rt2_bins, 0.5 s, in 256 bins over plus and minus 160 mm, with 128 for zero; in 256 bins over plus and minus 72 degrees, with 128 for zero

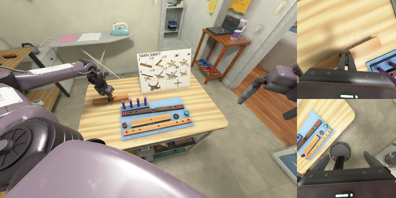R 454 -189 376, 0 0 -100, 0 -100 0, 110. L 433 524 62, 21 4 -98, 17 -99 0, 8. Base. Head 28 51. Camera 122 38 643, 56 30 -78, 47 -88 0

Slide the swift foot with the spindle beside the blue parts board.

0 128 128 128 128 128 128 0 122 110 118 128 128 128 255 128 128 128 128 128
